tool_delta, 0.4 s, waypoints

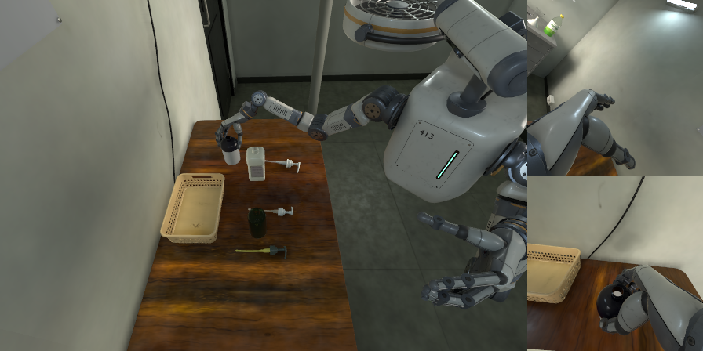R -167 738 794, -13 85 -51, -97 -1 24, 67, tips 16 8 125, 21 88 125, 3 91 125, -13 87 122, -27 86 109. L 239 383 169, -96 0 26, 26 5 96, 96, tips 15 12 123, 21 -106 124, 4 -106 125, -13 -107 122, -28 -104 102. Camera 1592, -3 76 64, 100 3 0

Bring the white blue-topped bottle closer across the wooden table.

R524500462500500500485t499523497i499487500m501492499r500497500l500500500 L545498500
